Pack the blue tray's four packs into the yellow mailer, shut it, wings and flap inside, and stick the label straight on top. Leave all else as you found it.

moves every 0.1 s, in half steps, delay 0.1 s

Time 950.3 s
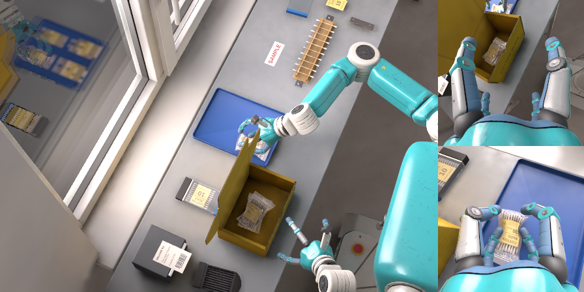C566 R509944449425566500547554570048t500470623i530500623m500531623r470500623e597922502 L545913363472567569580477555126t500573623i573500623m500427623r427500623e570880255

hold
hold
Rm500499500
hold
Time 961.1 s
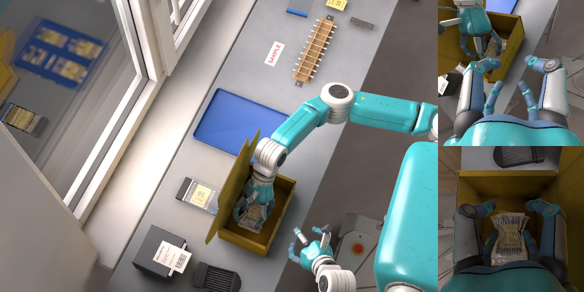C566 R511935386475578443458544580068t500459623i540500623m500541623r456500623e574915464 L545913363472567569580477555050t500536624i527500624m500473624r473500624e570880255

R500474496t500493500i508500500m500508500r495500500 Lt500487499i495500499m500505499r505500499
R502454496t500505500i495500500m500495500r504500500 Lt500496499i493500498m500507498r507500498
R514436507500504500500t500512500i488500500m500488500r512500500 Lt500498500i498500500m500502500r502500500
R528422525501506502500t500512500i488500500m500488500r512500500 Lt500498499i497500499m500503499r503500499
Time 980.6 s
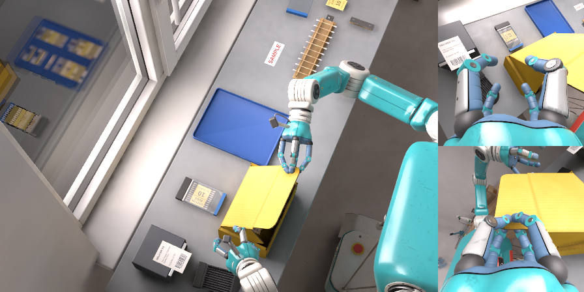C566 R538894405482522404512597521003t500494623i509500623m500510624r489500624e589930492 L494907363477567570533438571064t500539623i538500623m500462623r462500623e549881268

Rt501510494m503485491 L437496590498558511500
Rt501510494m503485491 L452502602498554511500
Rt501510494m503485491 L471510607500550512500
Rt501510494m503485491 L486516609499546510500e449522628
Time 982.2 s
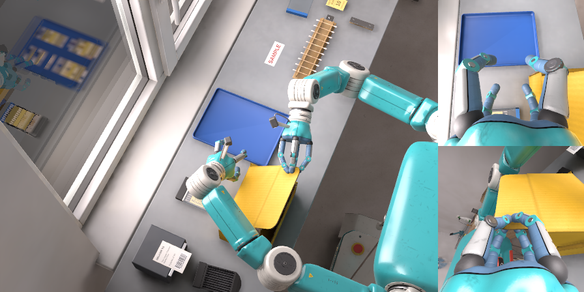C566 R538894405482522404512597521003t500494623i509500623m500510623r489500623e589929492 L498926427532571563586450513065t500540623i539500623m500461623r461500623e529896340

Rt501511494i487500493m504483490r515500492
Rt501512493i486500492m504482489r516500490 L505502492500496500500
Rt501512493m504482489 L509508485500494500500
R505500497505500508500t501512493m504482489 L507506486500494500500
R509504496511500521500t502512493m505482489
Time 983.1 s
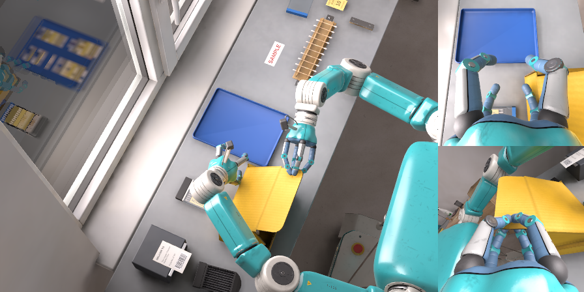C566 R539896405475528407487594532004t500494623i507500623m500511624r490500623e590929494 L499928425530571564585450516065t500540623i539500623m500461623r461500623e527896334

R515522493527500554500t501512493m504481488e508508509
R513526494527500556500t501512493m504480488e511512510
R508528495527500556500t501512493m504480488 Lr499500500
R507526496527500556500t501512493m504480488
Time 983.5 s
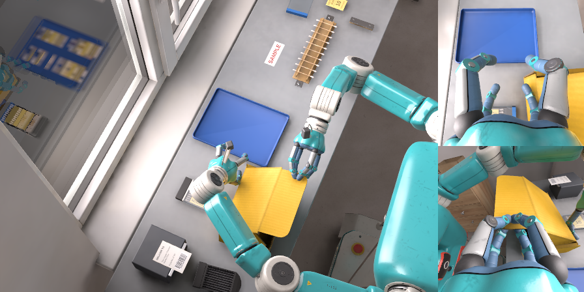C566 R542902403462533414453573549004t500493623i507500622m500511624r489500623e592930496 L499928425530571564585450516065t500540623i539500623m500461623r461500623e527896334

R505524497526500552500t501512493m504480488
R502522499523500547500t501512493m504480488
R502518499520500539500t501512493m504480488
R500514500518502531500t501510495i488500493m502483491r511500495
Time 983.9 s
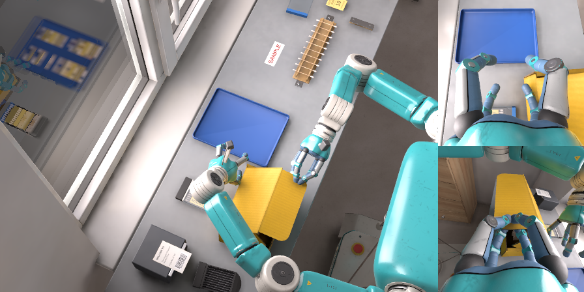C566 R543908403448531420429536560004t500493623i507500622m500512624r489500623e596933500 L499927425530571564585450516065t500540623i539500623m500461623r461500623e527896334

R499506503521508515500t500504498i495500498m501493497r504500498
R497498507531516499500t500499500i501500500m500501500r499500500
R498492508544526484500t500498500i502500500m500502500r499500500
R498490511556534476500t500500499i500500499m500499499r502500499
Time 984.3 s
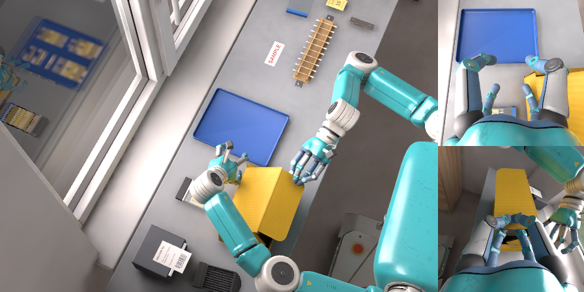C566 R542910404441538428430521568007t500493623i507500623m500513625r487500624e595928500 L499927425530571564585450516065t500540623i539500623m500461623r461500623e527896334

R499488510559538474500t500500499i500500499m500499499r501500499
R498486508559538474500t500498500i502500500m500499498r501500498
R495486510556536476500t500487500i512500500m500504495r495500496
R492484510553534478500t500487501i509500501m500496494r503500495e483400421
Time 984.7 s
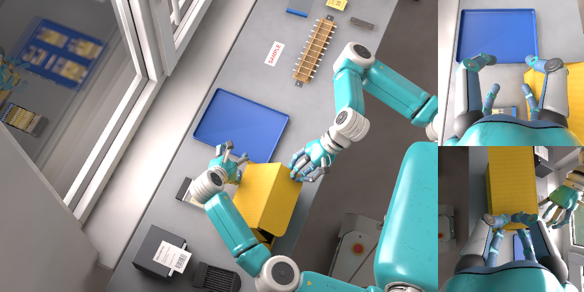C566 R542908406439571466452501588017t500491622i510500622m500522628r478500627e586901489 L499927425530571564585450516065t500540623i539500623m500461623r462500623e527896334

R488482508548530479500t500484500i516500500m500500493r500500493e496400424 Lr497500501
R484482505544526479500i507500501m500500498r500500496e507404426
R484482505537522483500t500484500i511500501m500510501r490500499e511422431
R485482503532520487500t500477499i516500501m500517502r482500502e510440434 Lr498500500
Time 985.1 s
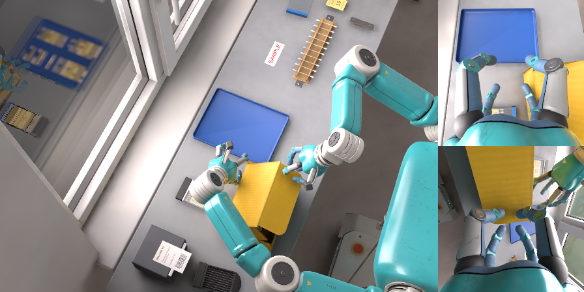C566 R539905409449586507471475592032t500475622i522500622m500521621r478500621e585879472 L499927425530571564585450516065t500540623i539500623m500461623r461500624e527896334

R487488499525516487500t500468497i523500500m500524501r476500502e508456438
R492492491517512486500t500471496r482500501e506468446 Lr498500499
R496496493509506492500t500479496m500512500e502484466
R500498496503502498500t500489498r496500500e501494487
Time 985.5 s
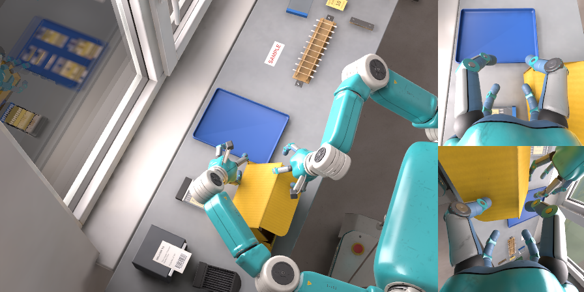C566 R537903410461587530479460589080t500447620i541500623m500541623r457500623e587869459 L499927425530571564585450516065t500540623i539500623m500461623r461500624e527896334

Rt500497501 Lr498500500
R502498499500500500500t500502502
Rt500505503
R500500500t500508503
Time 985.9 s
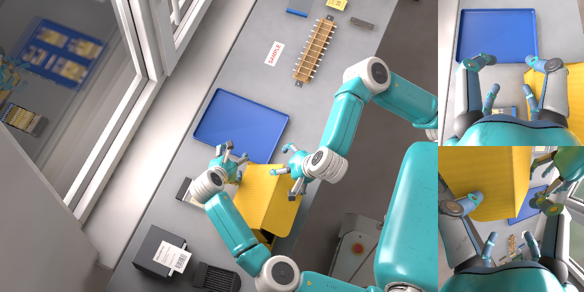C566 R537903409463587531479459589094t500439619i546500623m500546623r454500623e587868457 L499927425530571564585450516065t500540623i539500623m500461623r460500623e527896334

R494506502497494492500t500511503e499502503 Lr499500500
R488512503494488483500t500512503e500500504
R486520504490490473500t500512502e501498497
R486526504488496470500t500511502e493508493 Lr499500500
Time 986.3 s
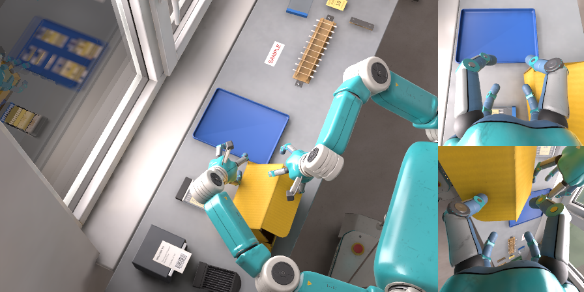C566 R536904409467591527472464589086t500446622i546500623m500546623r453500623e587868458 L499927425530571564585450516065t500540623i539500623m500461623r460500623e527896334

R487524506491500479500t500509501
R488522508500500496500t500508500
R488520508503500505500t500507500
R485518507504500507500
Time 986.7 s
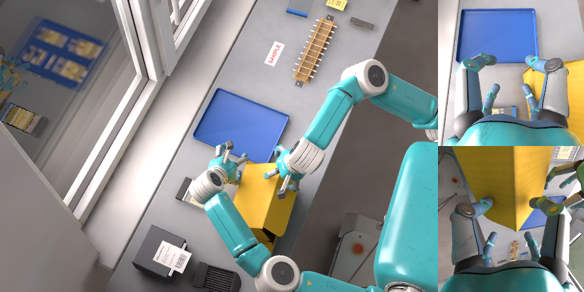C566 R533909410480596520465474590079t500453624i546500623m500546623r453500623e586870457 L499927425530571564585450516065t500540623i539500623m500461623r461500623e527896334

R482516509t500505500
R480516510502502499500
R480516510498502494500
R482514509496500491500t500502499
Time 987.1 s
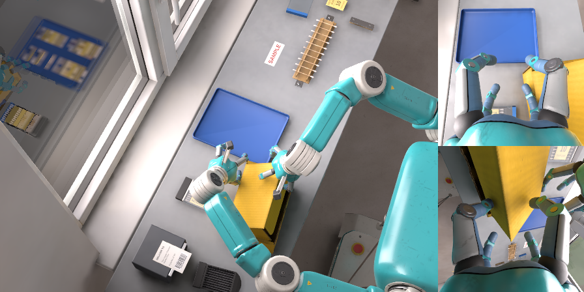C566 R530912411479595521466472590076t500456624i546500623m500546623r453500623e585872457 L499927425530571564585450516065t500540623i539500623m500461623r461500623e527896334

R487508506
Rt500501499 Lr497500501
hold
Rt500500501
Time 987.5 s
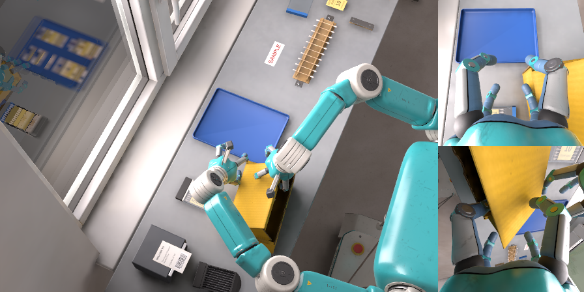C566 R527914412483597519464476590076t500456623i546500623m500546623r453500623e583874457 L499927425530571564585450516065t500540623i539500623m500461623r461500624e527896334

hold
R504502500503498505500t500499501 Lr498500500
R511504495506496513500
R516504495506494517500 Lr498500499
R517506494506492520500
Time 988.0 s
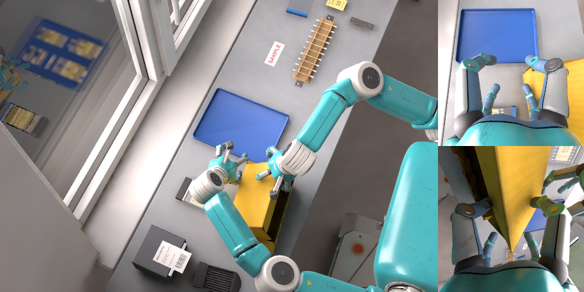C566 R529915412477595521464471589078t500454624i548500623m500546623r453500623e584873458 L499927425530571564585450516065t500540623i539500623m500461623r460500624e527896334

R516508495506492520500i498500500
R513508494507494519500t500500499i497500500
R511508495507498519500i496500500 Lr501500500
R511510495506500520500i495500500
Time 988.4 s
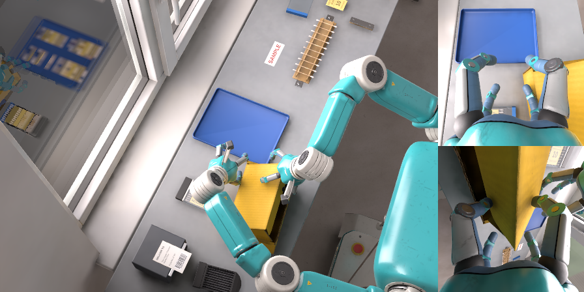C566 R531917411462589524465462585079t500454623i549500623m500546623r453500623e586871461 L499927425530571564585450516065t500540623i539500623m500461623r459500623e527896334

R516514495505500516500
R518514495504500509500i494500500 Lr501500500
R517510496500500496500
R512506497495500482500i493500500 Lt500496500i497500500m500504500r503500500
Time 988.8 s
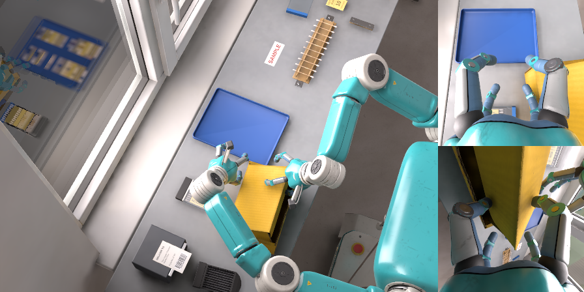C566 R534920410454585527469456584080t500453623i549500623m500546623r453500623e587870462 L499927425530571564585450516065t500540623i539500623m500461623r460500623e527896334

R509506496493498474500 L495488492502496499500t500488500i488500500m500512500r511500500
R509510496492498472500t500502501i492500500 L487476480502492499500t500488500m500512500r512500500
R511514495493500471500i491500500 L481468460504484500500t500492500i489500500m500511500r512500500
R511520495493500471500t500503501i490500500 L476468440506474498500t500495500i495500500m500506500r505500500
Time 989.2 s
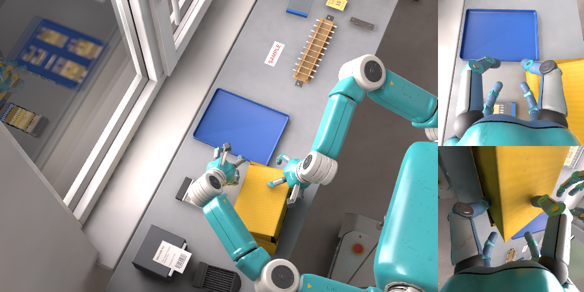C566 R536922409469593522462467587080t500452623i550500623m500546623r453500623e585872463 L497925422527570566584449519045t500529623i530500623m500470623r469500623e527895332

R509524496495500477500t500503500i493500500m500496500r504500500 L471474421507464496500t500498499m500502499
R509526499495500484500t500506499i491500500m500491499r509500500 L472482416507460496500t500494498i493500498m500507498r506500498
R509532499500498488500t500503500i494500500m500493500r507500500 L474488412509456496500t500499500i499500500m500501500r502500500e518478387
R504526500500498493500t500502500m500498500r503500500 L474496412509454496500e528476392
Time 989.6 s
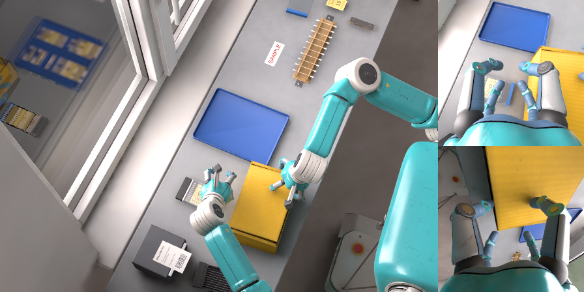C566 R538927408482597517458477588071t500456623i547500623m500540623r459500623e583877463 L489920403506565576573445541033t500524622i524500622m500477622r475500622e528890304

R503500501i495500500m500499500r501500500 L477498413508456495500
R499470503t500503500i495500500m500498500r503500500 L478502410508456495500
R494452506494500499500t500508499i489500499m500490499r511500499 L479504411508456495500m500499500
R489450509484500501500t500510499i488500499m500488498r512500498 L479504411509456496500
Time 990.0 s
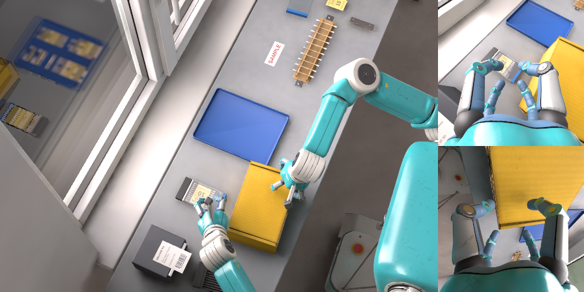C566 R538924409484597516457478588067t500458623i542500623m500539623r461500623e583877462 L484920386485560578556440557036t500525623i525500623m500475623r474500623e534887288

R473466510466496503500t500510498i486500498m500487497r513500497 L478508414509458496500
R458484508452494502500t500501501i499500501m500500501r500500501e506528558 L477510413508458495500
R447494510441494505500t500506501i495500501m500495502r505500502e503550567 L478510414507460496500
R446492508437494505500t500509501i491500501m500492502r508500502e502562565 L478512414507462496500
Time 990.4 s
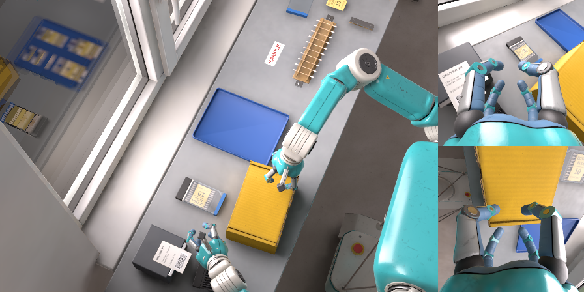C566 R531919410482598488455503589049t500467622i532500622m500529622r471500622e585879471 L478922367462556574534434567037t500525623i525500623m500475623r474500623e543885273

R447494510438494504500t500511501m500489501r510500501 L477514420507464496500
R452494510443496503500t500512500i488500500m500488500r512500500 L475514428505468497500e529492474
R462494508456496502500t500512500i489500500m500494500r505500500 L479512445505474497500e519492485
R474494505471496502500t500506500i495500500m500494500r506500500 L485506465503480498500e509500492
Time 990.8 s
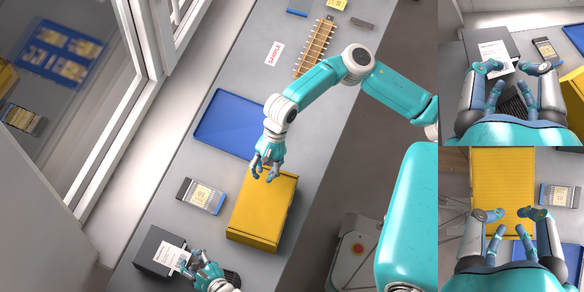C566 R519918412481582447451539578026t500479624i521500623m500519624r480500623e585893483 L472926350446554565515430570037t500525623i525500623m500475623r474500623e550884265

R487496499485498503500t500505500i495500500r505500500 L490504480e502502496
Rt500503498i495500498m500494498r506500498
Rt500508496i489500495m500488494r511500494
Rt500501500i498500500m500499500r501500500 L503498501
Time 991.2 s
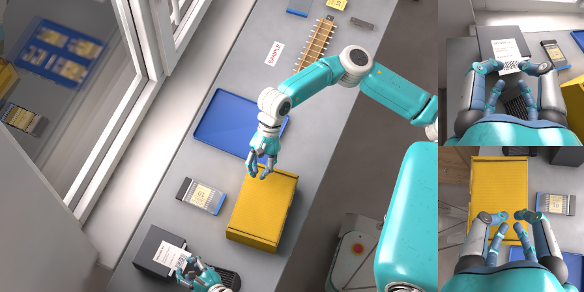C566 R517917412480576439449546573014t500486623i515500622m500513623r486500623e584898484 L470927346442553562509429570037t500525623i525500623m500475623r474500623e552884264

hold
hold
hold
L493510512501498502500
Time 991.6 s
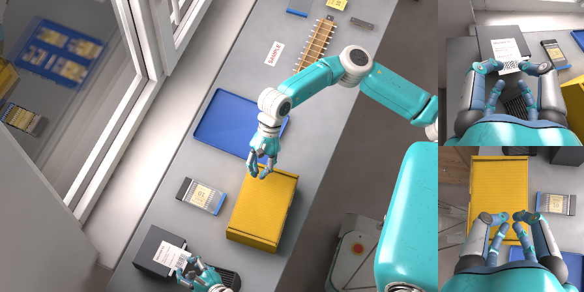C566 R517917412480577439449546573012t500487623i513500623m500513623r487500623e584898484 L470927347442554562509429570037t500525623i525500623m500475623r474500623e552884264

L485524524501496502500t500496500i496500500m500504500r504500500
L480526525500496500500t500495500i495500500m500505500r505500500
L481518519t500495500i495500500m500505500
L490508511t500495500i495500500m500505500r505500500
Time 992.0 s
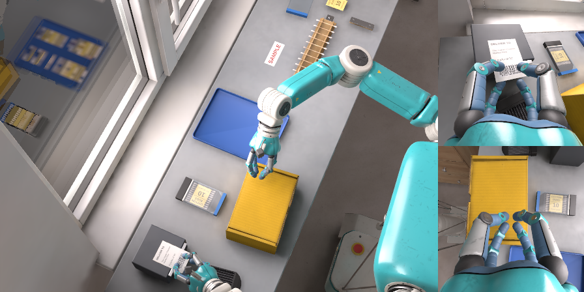C566 R517917412480577439449546573013t500487623i513500623m500513623r487500623e584898484 L466932351441553561508429570031t500522623i522500623m500478623r478500623e548884268

Lt500495500i495500500m500505500r505500500
Lt500495500i495500500m500505500r505500500
Lt500495500i494500500m500505500r505500500
Lt500495500i494500500m500505500r505500500
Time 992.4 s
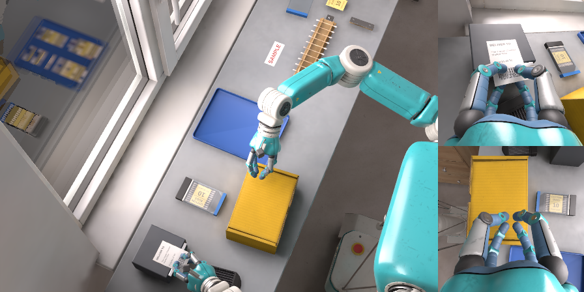C566 R517917412480577439449546573013t500487623i513500623m500513623r487500623e584898484 L466933352441553561508429570018t500515623i517500623m500483623r483500623e546884270

Lt500495500i494500500m500505500r505500500
L502498499t500495500i493500499m500506500r506500500
Lt500495500i492500499m500506500r506500500
Lt500495500i497500499m500506500r506500500
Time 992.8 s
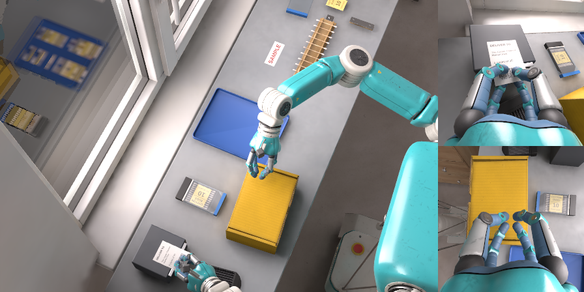C566 R517917412480577439449546573013t500487623i513500623m500513623r487500623e584898484 L466932352441553561508429570008t500510623i514500625m500488624r487500624e546884270

Lt500495500i497500498m500506500r507500499
Lm500506500r503500499
Lt500496497i489500495m500506496r508500495
Lt500491494i482500491m500513491r515500491
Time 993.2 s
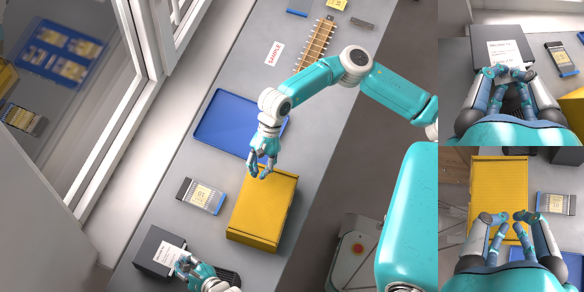C566 R517917412480577439449546573013t500487623i513500623m500513623r487500623e584898484 L466932352441553561508429570001t500507624i514500624m500493625r489500625e546884270

L500498500t500487491i476500487m500519486r522500486
L500488500t500487491m500519486
L499474498i480500489r518500489
L496460500t500488492i484500490
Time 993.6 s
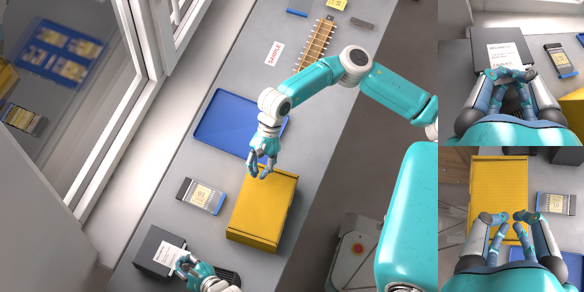C566 R517917412480577439449546573013t500487623i513500623m500513623r487500623e584898484 L465931352441553561508429570000t500506622i507500622m500494623r493500622e546883270

L492452503t500490494m500515490r514500492
L490452506t500491495i486500492m500513492r512500493
L492452510t500492495i487500492r511500494
L509454518499498498500
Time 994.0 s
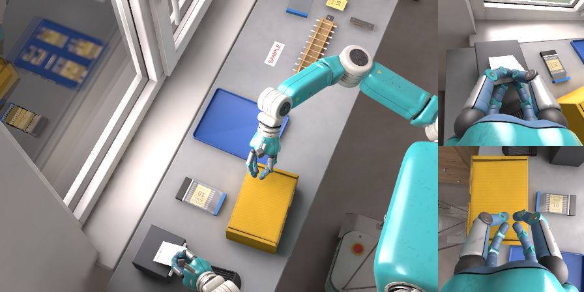C566 R517917412480577439449546573013t500487623i513500623m500513623r487500623e584898484 L463920354441553561508429570000t500506622i507500622m500494623r493500623e546882271

L532456527m500512492e509470511
L562458541498498497500
L583462551498496494500
L594468558498496494500
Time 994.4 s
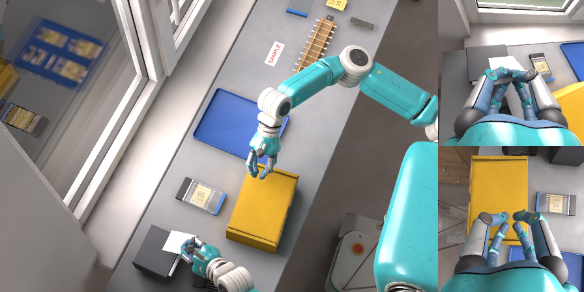C566 R517917412480577439449546573013t500487623i513500623m500513623r487500623e584898484 L475912362441556559504430571000t500506622i507500622m500494622r493500623e549875273

L600476559496496493500
L605486563497494492500
L607494567497494492500i486500491r510501494e503460538
L606500565497494492500e496466545
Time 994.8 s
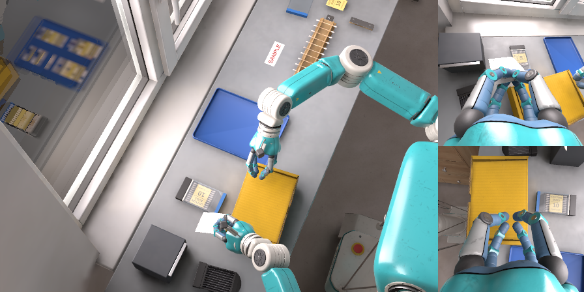C566 R517917412480577439449546573013t500487623i513500623m500513623r487500623e584898484 L494909374442559556499431572000t500506622i507500622m500494622r493500623e550870276

L605502563497496492500e492470550
L600504559497496492500
L589500554498496494500
L569498541500496496500
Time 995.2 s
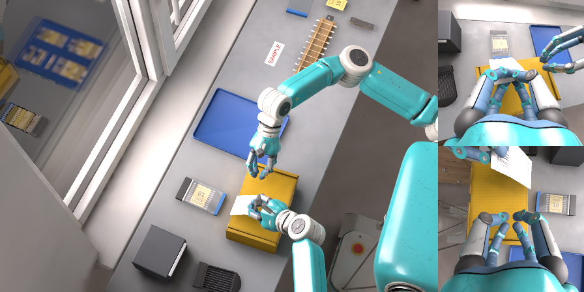C566 R517917412480577439449546573013t500487623i513500623m500513623r487500623e584898484 L519910389443564552493433574000t500506622i507500622m500494622r492500622e550860290

L546498527i485501491m501512493r510501495
L523500514499500498500
hold
hold
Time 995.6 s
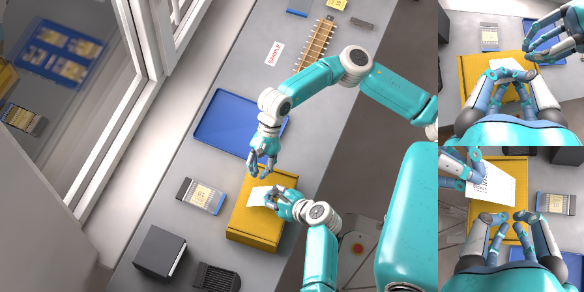C566 R517917412480577439449546573013t500487623i513500623m500513623r487500623e584898484 L525910393444565551491434574000t500506622i507500622m500494622r492500623e550858295

hold
L503514501500498500500i485501490m501512493r510501495
L503530501i485501490m501512493r509501495
L506538501500498500500t500491495i488500493m501513493r510501495e489504516
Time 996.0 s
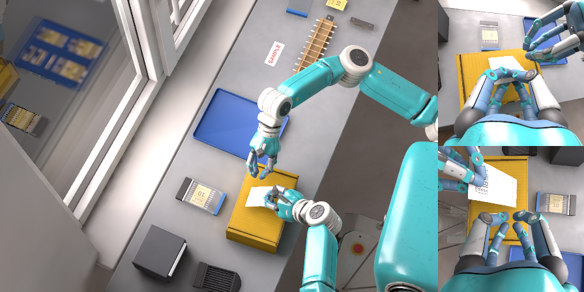C566 R517917412480577439449546573013t500487623i513500623m500513623r487500623e584898484 L525913393443565551490434574000t500506622i507500622m500494622r492500623e550858296

R501498497 L509536499e491504515
R498498482 L514532496500498500500m501513493r510501495e491506513
R493502464500502500500 L513530494i486500492m501512493r509501495e490508511
R492504450 L516526495m501512492r509501495e491506508
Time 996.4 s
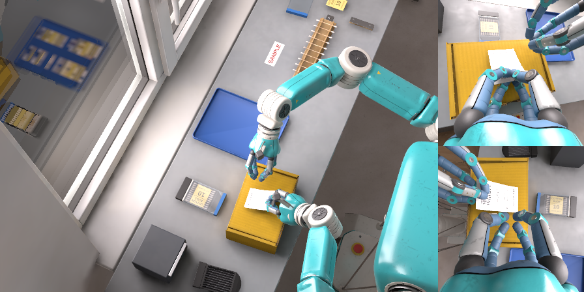C566 R516918409480577439450546573013t500487623i513500623m500513623r487500623e584898483 L527921392443565550489434574000t500506622i507500622m500494623r492500623e547859299

R493506448500504500500 L514520496i486500491m501512492r509501495e491506508
R495514456 L509512496m502512492r509501495e493504504
R498522468 Lm502512493r509501496
R505526478 Lm502512493r509501496
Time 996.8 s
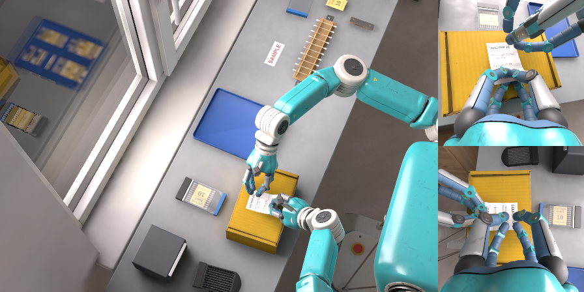C566 R514922399479577439451546574013t500487623i513500623m500513623r487500623e580898476 L529925392443565550489433574000t500506622i507500622m500494622r492500623e546860300

R507522486 Li485500491m502512493r509502496
R505512492 Li488500492m501513492r509501495
Lm501513492r509502495
R502498499 Lm502513492r509502495
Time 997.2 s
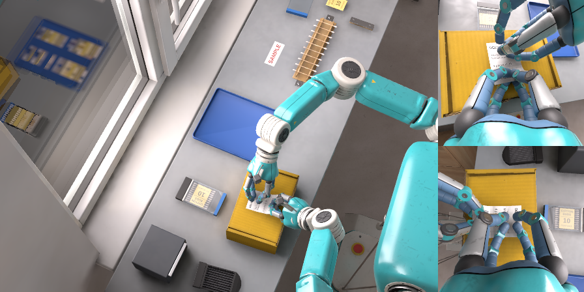C566 R515925397479577439451546574013t500487623i513500623m500513623r487500623e579900476 L529925392443565550489434574000t500506622i507500622m500494623r492500623e546860300

Lm502513492r509502495
Li487500493m502513492r509502495
R502502499 Lm502513492r508502495
R502506499 Lm502513492r508502496
